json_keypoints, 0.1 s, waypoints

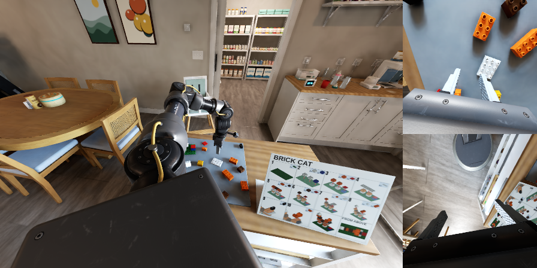R 364 -129 369, 0 0 -100, 0 100 0, 110. L 425 594 74, 0 0 -100, -72 -70 0, 44. Base. Head 67 39. Camera 83 79 692, 30 72 -63, 92 -39 0
{"right": {"points": [364.3, -129.4, 489.4, 364.3, -194.4, 369.4, 364.3, -64.4, 369.3]}, "left": {"points": [425.0, 594.1, 194.2, 402.0, 572.2, 74.1, 447.7, 616.8, 74.2]}, "base": [0.0, 0.0, 0.000], "head": [1.171, 0.679]}

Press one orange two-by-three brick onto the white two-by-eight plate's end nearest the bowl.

{"right": {"points": [364.7, -128.8, 489.1, 364.6, -193.7, 369.1, 364.6, -63.7, 369.2]}, "left": {"points": [484.5, 525.7, 181.7, 458.5, 507.4, 61.7, 510.3, 544.7, 61.7]}, "base": [-0.1, 0.0, -0.001], "head": [1.161, 0.680]}
